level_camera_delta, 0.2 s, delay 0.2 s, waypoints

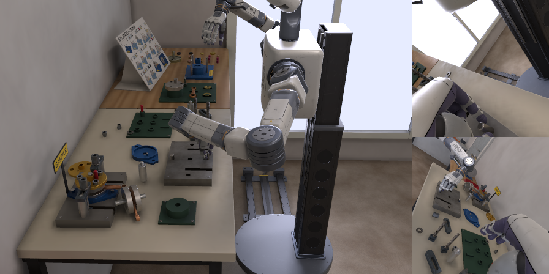R 39 561 1876, -11 95 -28, -36 -30 -88, 96, tips 15 -12 123, 21 106 124, 4 106 125, -13 107 122, -28 104 102. L -2 794 1318, 4 99 10, -53 11 -84, 6, tips 15 -31 124, 16 -58 125, 7 -45 63, -10 -43 56, -22 -42 51. Camera 842, -1 48 88, 100 1 0

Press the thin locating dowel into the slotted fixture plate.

R500500500t500500500 L504473507496507502509t500505500i499491500m500501507r500503507l501503507
